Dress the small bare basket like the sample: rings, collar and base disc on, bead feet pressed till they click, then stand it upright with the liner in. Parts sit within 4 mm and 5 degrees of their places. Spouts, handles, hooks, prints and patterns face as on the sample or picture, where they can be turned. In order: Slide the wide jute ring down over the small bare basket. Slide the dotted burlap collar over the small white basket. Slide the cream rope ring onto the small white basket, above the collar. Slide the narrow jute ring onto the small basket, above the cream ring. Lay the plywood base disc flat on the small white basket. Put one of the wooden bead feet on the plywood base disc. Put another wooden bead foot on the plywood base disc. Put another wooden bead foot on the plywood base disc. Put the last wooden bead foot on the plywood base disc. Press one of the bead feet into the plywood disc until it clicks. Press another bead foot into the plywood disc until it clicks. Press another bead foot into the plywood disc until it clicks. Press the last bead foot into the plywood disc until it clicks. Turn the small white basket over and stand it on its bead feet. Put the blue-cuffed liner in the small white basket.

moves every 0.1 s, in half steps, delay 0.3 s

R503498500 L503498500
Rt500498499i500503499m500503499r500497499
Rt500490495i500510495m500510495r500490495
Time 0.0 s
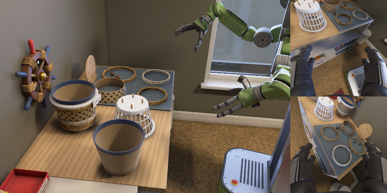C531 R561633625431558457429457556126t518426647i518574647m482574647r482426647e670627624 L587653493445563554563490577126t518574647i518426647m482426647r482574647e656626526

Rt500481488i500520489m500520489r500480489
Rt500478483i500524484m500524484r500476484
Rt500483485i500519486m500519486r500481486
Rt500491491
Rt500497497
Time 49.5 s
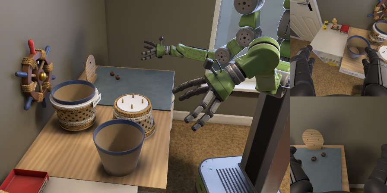C531 R499665665401502512512500599126t518399627i518602629m482602629r482398629e616646606 L529607414422562491488500599126t518574647i518426647m482426647r482574647e617615468

R542528557500522500500
R530516538500514500500
R516508518500508500500
R506502505
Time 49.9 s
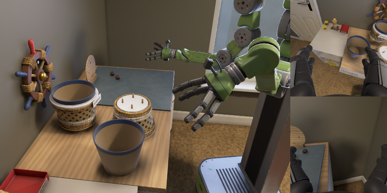C531 R511673682405500533533500595126t518399627i518602629m482602629r482398629e618649606 L529607414422562491488500599126t518574647i518426647m482426647r482574647e617615468

hold
hold
hold
hold
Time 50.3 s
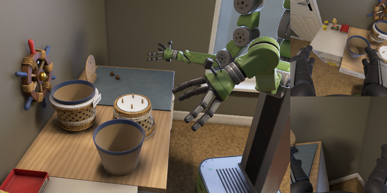C531 R515676688408501539539500592126t518399627i518602629m482602629r482398629e618650607 L529607414422562490488500599126t518574647i518426647m482426647r482574647e617615468

hold
R501500499
hold
R501498499
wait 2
B503501502
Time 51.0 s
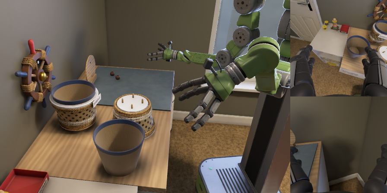C531 R515676687408501539539500592126t518399627i518602629m482602629r482398629e618650607 L529607414422562490488500599126t518574647i518426647m482426647r482574647e617615468

B510504508
B521508516
B532513524
B541517530
B548520535
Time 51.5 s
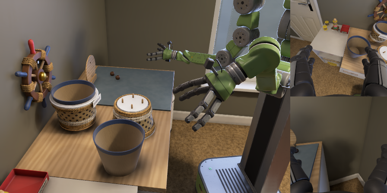C531 R513676686408500538538500592126t518399627i518602629m482602629r482398629e616650605 L530606413422561490487500599126t518574647i518426647m482426647r482574647e616615467

B552521538
B554522540
B552522540
B548520537
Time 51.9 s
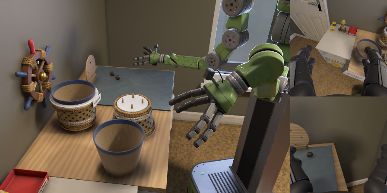C531 R486676664405501530530500595126t518399627i518602629m482602629r482398629e596650593 L526607394423562483479500598126t518574647i518426647m482426647r482574647e608615455

B542517532
B535514526
B525510519
B515506511
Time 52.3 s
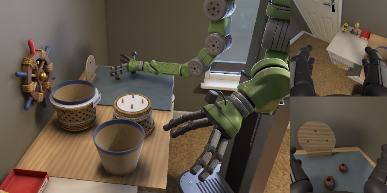C531 R452676632402501519519500598126t518399627i518602629m482602629r482398629e571650574 L523607367426562475468500595126t518574647i518426647m482426647r482574647e599615438

hold
hold
hold
hold
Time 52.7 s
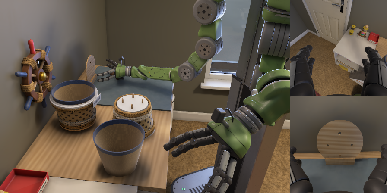C531 R437676613401501513513500599126t518399627i518602629m482602629r482398629e559650563 L523608353427562470462500593126t518574647i518426647m482426647r482574647e595615429

hold
hold
hold
hold
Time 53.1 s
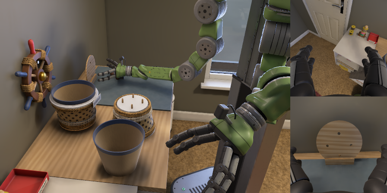C531 R438675614401500513513500599126t518399627i518602629m482602629r482398629e559650563 L524606355427561470462500592126t518574647i518426647m482426647r482574647e594615429

hold
hold
R487502505
R471506508
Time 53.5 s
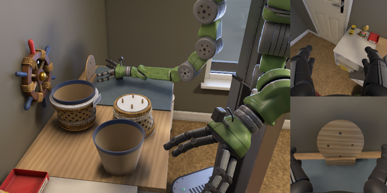C531 R437676613401501513513500599126t518399627i518602629m482602629r482398629e559650563 L523607354427562470462500592126t518574647i518426647m482426647r482574647e594615429

R448510515
R436510517500502500500
R443506515
R459504509
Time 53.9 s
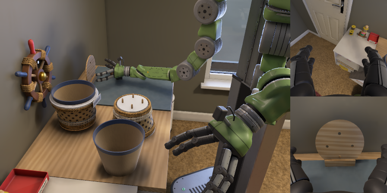C531 R434676614401500513513500599126t518399627i518602629m482602629r482398629e556650565 L524607354427562470462500592126t518574647i518426647m482426647r482574647e594615429

R472498507500500500500
R479496502
R489498501
hold
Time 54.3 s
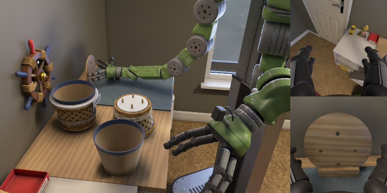C531 R422678617401500514514500599126t518399627i518602629m482602629r482398629e545647571 L523607354427562470462500593126t518574647i518426647m482426647r482574647e594615429

hold
hold
R503496500t500503502i500497502m500497502r500503502
R503494500t500508507i500490506m500490506r500510506
